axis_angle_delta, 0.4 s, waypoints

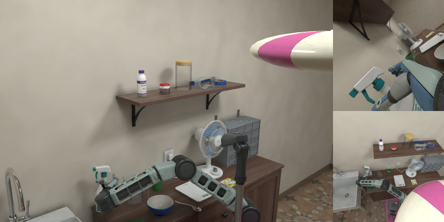R 761 512 1014, 100 -2 0, -2 -100 1, 81, tips 13 -10 103, 18 89 104, 3 90 105, -11 90 102, -24 88 86. Camera -621 1254 1799, 74 -62 -25, -65 -76 0

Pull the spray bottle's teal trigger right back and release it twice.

position: 3.8 0.0 -0.4; rotation: -0.33 0.11 0.94 0.1; index: 0.0 0.0 0.0
